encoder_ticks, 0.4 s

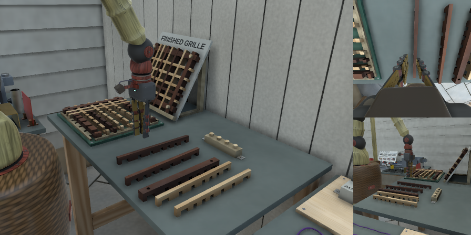R joints -28 8 36 105 0 31 4, 447 220 944, 0 0 -100, 39 -92 0, 24. Torso joints 274. Base. Camera 277 -703 1386, 28 88 -39, 96 -29 2
1734,2141,2458,3241,2051,2396,2099,24,274,0,0,2048

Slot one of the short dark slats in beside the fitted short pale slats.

1865,2142,2466,3247,2039,2381,1972,24,274,0,0,2048
